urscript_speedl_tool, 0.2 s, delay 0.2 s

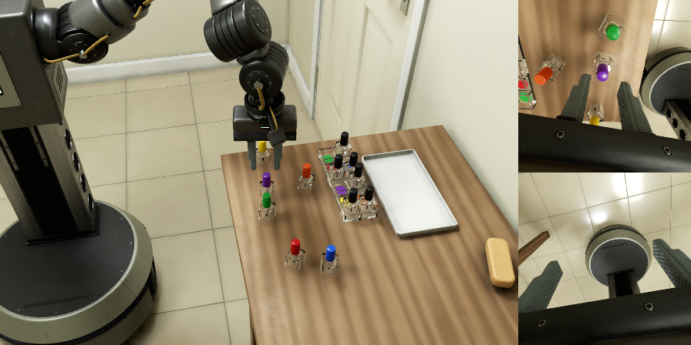R -560 605 534, 0 100 0, -98 0 -18, 110. L -1 691 733, -1 100 0, -100 -1 0, 34. Camera 789, -1 70 71, 100 2 0

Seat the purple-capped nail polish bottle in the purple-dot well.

speedl(in_tool([0.000, 0.000, 0.000, 0.00, 0.00, 0.00]), a=5) # right
rq_move(0) # right
speedl(in_tool([0.000, 0.000, 0.000, 0.00, 0.00, 0.00]), a=5) # left
rq_move(177) # left
